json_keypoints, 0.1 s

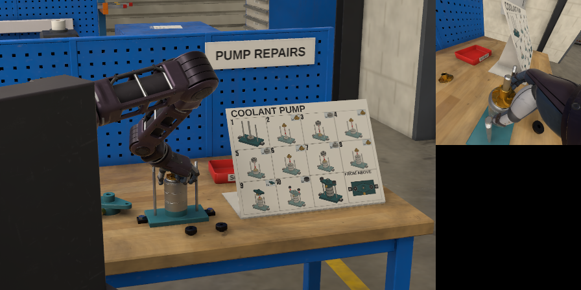R 212 -609 109, 43 -26 -87, -51 -86 0, 63, tips 13 1 104, 20 75 105, 5 77 105, -8 34 56, -18 33 50. Base. Camera -1010 488 712, 67 -68 -30, -72 -70 0
{"arm": {"points": [160.2, -578.2, 213.3, 233.0, -573.3, 109.4, 190.9, -644.5, 109.4], "thumb": [12.7, 0.8, 104.4], "index": [20.0, 75.2, 104.9], "middle": [5.1, 77.1, 105.1], "ring": [-8.4, 34.1, 55.7], "little": [-18.0, 32.9, 50.3]}, "base": [0.0, 0.0, 0.000]}

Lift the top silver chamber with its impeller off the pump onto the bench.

{"arm": {"points": [162.0, -579.5, 207.7, 232.5, -578.7, 103.8, 194.9, -642.0, 103.9], "thumb": [12.7, 6.8, 104.4], "index": [20.0, 68.2, 104.9], "middle": [5.1, 72.1, 105.1], "ring": [-7.8, 34.2, 55.2], "little": [-17.4, 32.9, 49.6]}, "base": [0.0, -0.1, 0.000]}
